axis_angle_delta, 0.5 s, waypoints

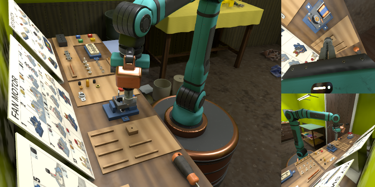R 619 206 134, 3 5 -100, -82 58 0, 4. Camera 964 728 565, -49 -66 -57, -82 56 7

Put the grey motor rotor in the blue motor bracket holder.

position: -1.6 -7.7 -0.4; rotation: 0.12 -0.06 0.99 22.6; gripper: 0.0
